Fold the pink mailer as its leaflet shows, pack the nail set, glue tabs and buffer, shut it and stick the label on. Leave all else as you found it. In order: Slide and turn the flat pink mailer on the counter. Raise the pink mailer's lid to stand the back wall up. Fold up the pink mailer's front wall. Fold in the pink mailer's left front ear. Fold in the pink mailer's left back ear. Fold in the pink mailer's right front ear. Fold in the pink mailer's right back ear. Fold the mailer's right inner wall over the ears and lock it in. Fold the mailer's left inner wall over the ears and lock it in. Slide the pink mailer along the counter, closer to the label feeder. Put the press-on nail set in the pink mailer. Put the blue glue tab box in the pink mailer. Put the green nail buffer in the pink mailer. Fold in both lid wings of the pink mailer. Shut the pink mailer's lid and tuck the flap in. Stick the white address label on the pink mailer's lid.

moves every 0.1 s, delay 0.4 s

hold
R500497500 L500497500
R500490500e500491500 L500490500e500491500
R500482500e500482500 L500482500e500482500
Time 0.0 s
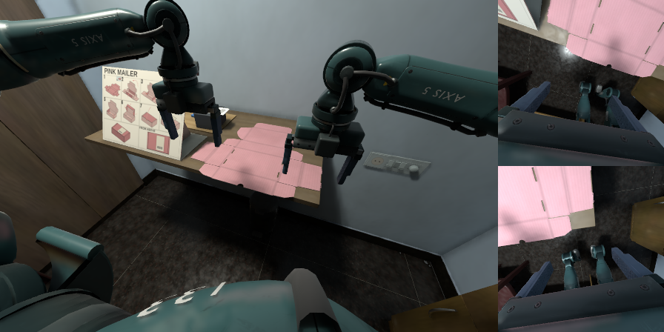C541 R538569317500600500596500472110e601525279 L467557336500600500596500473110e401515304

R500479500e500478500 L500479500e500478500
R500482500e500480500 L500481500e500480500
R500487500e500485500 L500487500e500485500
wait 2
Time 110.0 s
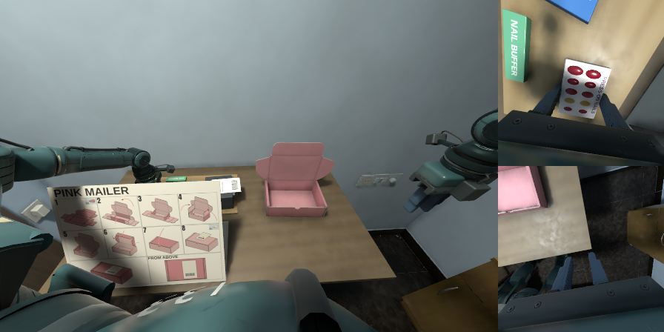C541 R602586307500600500600500507029e632541239 L407642357500600500515500401069e388546298

L499489500
L499474500
L501459500500499500500
L505451500500498500500
L517455501499494500500
L531464503499490500500
L542476505499486500500e512490515
L548486506500483500500e517490521
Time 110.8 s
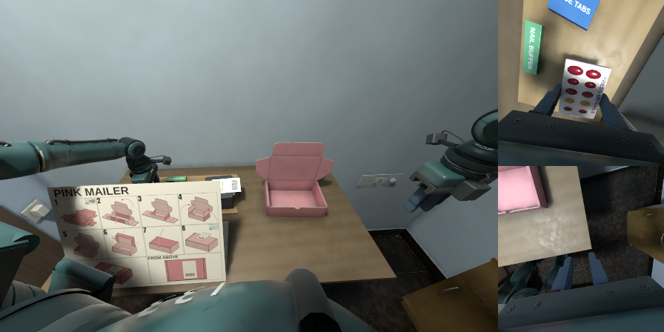C541 R602586307500600500600500507029e632541239 L408626357500600501516501401069e384542293

L551493505500482500500e520493523
L552496505500482500500e523494524
L551497504500482500500
L551497503500482499500
L552498502500481499500
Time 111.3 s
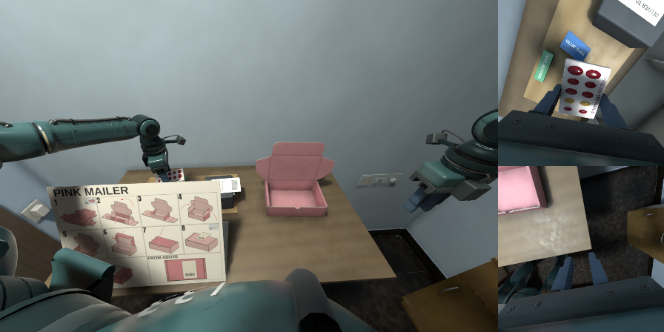C541 R602586307500600500600500507029e632541239 L430614360499600500542500409069e390537300

L552498502500481500500e533496523
L551500501500482500500e534495521
L551500501500482500500
L552500500500482499500
L552500500500482499500
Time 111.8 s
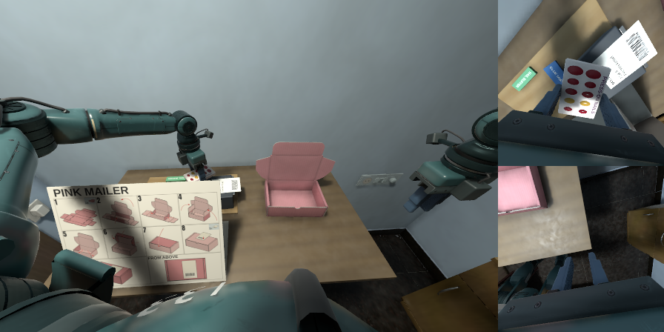C541 R602586307500600500600500507029e632541239 L458613362499600500570500429069e406535313

L551501498500482500500e539501513
L551502495500482500500e541499511
L551503493500482500500e540501508
L551505490500482500500e541504506
L550506488500483500500e540504503
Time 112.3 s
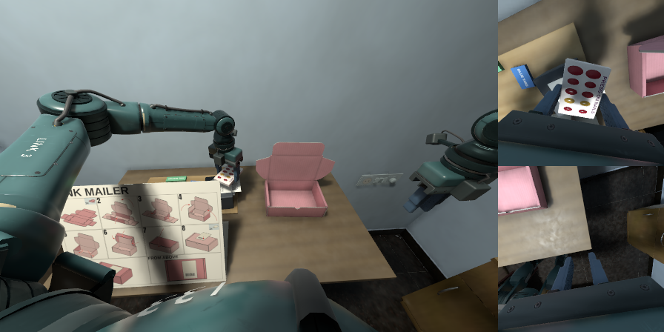C541 R602586307500600500600500507029e632541239 L486613362500600500590500456069e427536323

L550507487500484499500e540506501
L550508488500486499500e544508499
L549510491501489500500
L546512495501493500500
L541512499
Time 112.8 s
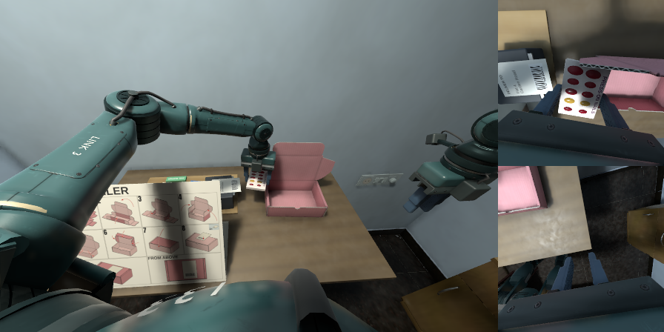C541 R602586307500600500600500507029e632541239 L513616356500600499599500487069e450538326

L527509501
L513504501500500500500
L504501500
hold
L500500500
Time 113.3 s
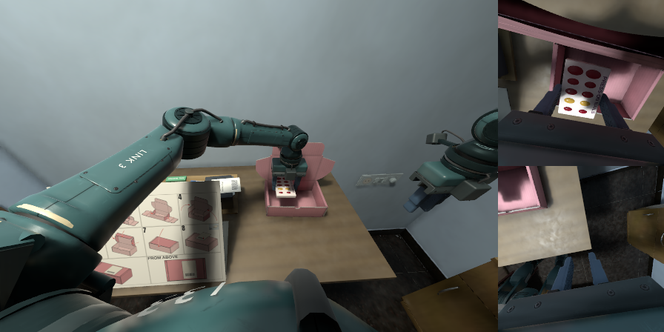C541 R602586307500600500600500507029e632541239 L536621354500600500600500499069e472545322

hold
L500503501
L500519503
L499536504
L499542503e510525492
L500539501e512523491
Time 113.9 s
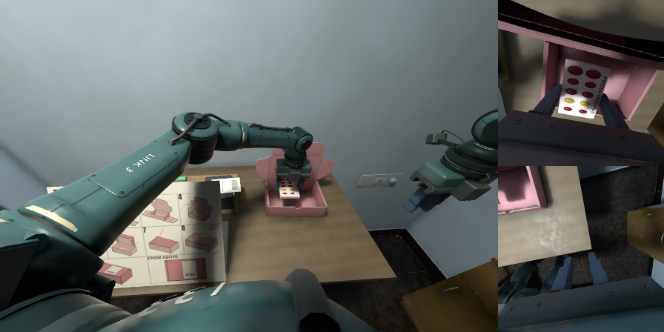C541 R602586307500600500600500507029e632541239 L537622354500600500600500499069e474546321

L500529500
L500518500500500499511
L500508501
hold
hold
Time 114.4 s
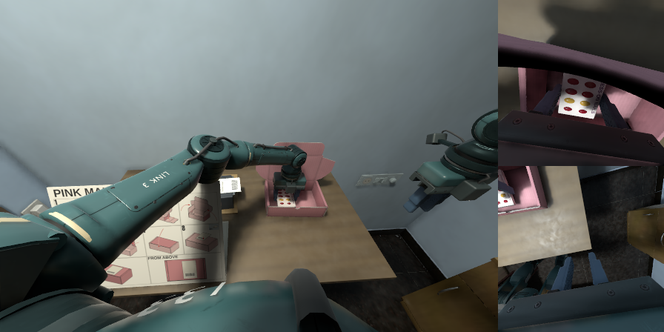C541 R602586307500600500600500507029e632541239 L537641356500600500600500499069e479558317

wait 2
L500483500
L500465500
L500456500
L497458500e488471509
L488463500500500501500e481471509
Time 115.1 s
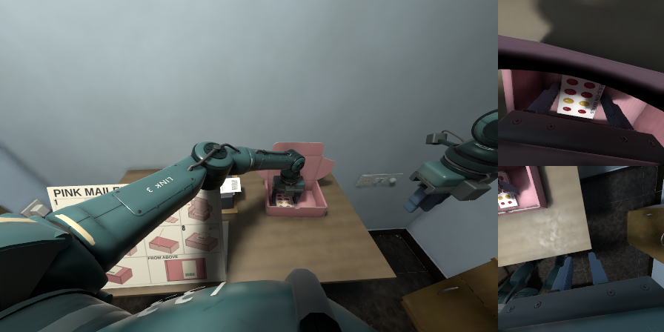C541 R602586307500600500600500507029e632541239 L537642356500600500600500499080e479558317

L477470499e470474510
Re500500499 L467479499e462479510
L460486500500500500493e459483509
L456492504e457489506
L454494509500500500492e457493503
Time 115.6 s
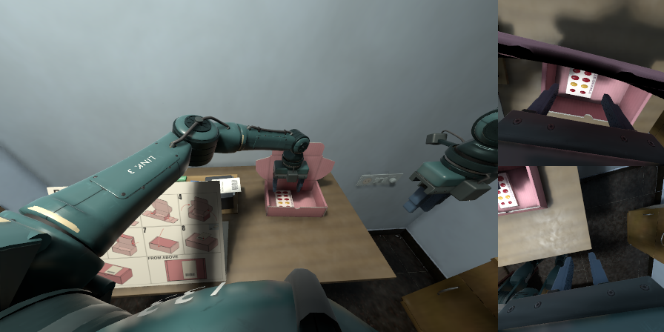C541 R602586307500600500600500507029e632541239 L533621356500600500600500499080e468543323

L453495512499501500500e459493500
L453494513499501500495e462492498
L453496512
L452498511
L452499511500501501500
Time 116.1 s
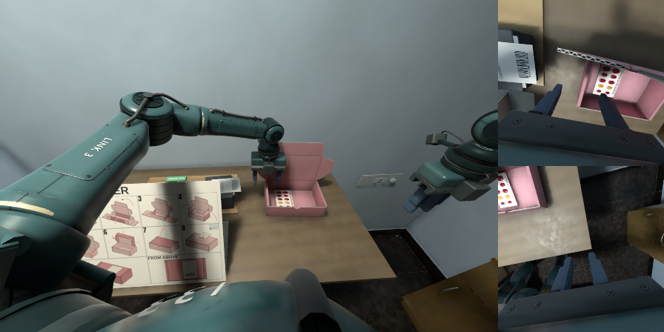C541 R602586307500600500600500507029e632541239 L511615358500600501600500499067e445536325

L452500511
L452502510500501500500e468499490
L452503509e470498489
L453503509
L452503510500501501500
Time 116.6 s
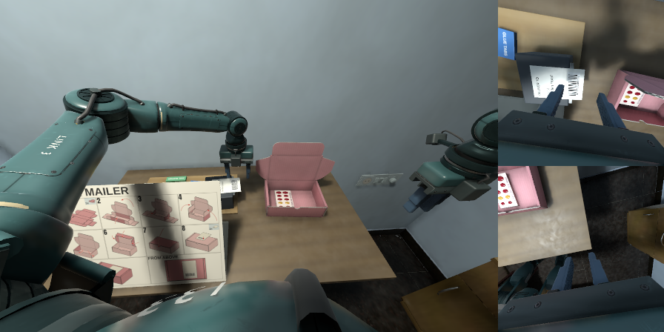C541 R602586307500600500600500507029e632541239 L485613364500600500600500497062e425536322

L452503510
L453503509500501500500
L455503509e481500488
L460502508
L474501505
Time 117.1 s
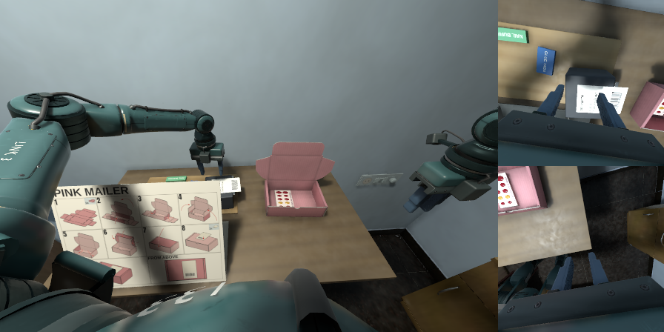C541 R602586307500600500600500507029e632541239 L459615369500600500600500496062e410537316

L487501502
hold
L499500501
L500500500
hold
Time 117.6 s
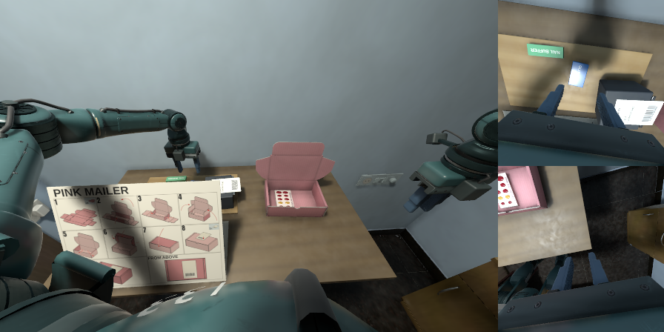C541 R602586307500600500600500507029e632541239 L439616372500600500600500495062e403537311

L500503500500500500496
L499517499500501500500
L499531498500502500500
L499537498
L500537499
L500535500
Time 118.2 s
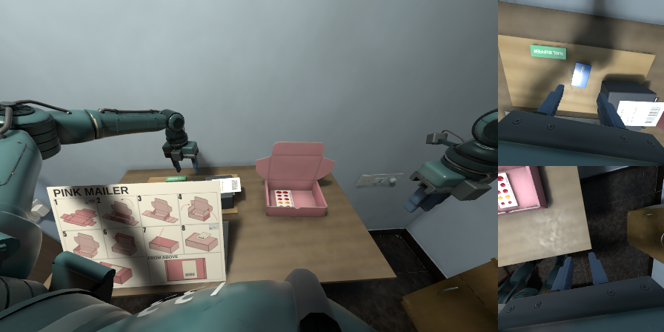C541 R602586307500600500600500507029e632541239 L438617372500600500600500495058e403539312

L500531500e509513505
L500523500e508507504
L500515500e505505502
L501507500
L500503500
